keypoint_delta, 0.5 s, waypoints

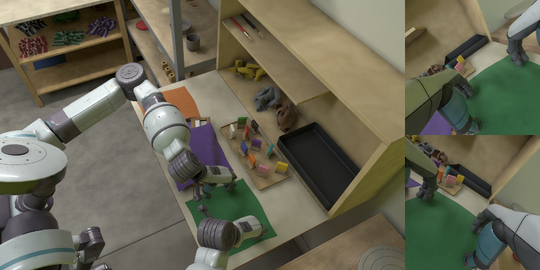R 133 1057 366, 0 100 0, 92 0 40, 61, tips 21 17 153, 30 99 154, 6 99 154. L 55 1059 542, 0 100 0, -91 0 -41, 62, tips 21 -17 153, 30 -99 154, 6 -99 155. Base. Camera 1088, 0 80 61, 100 0 0

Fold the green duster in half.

R500512500496500498504500502t500500500i500501500m500500500 L500512500496500498504500502t500500500i500500500m500500500 B500500500
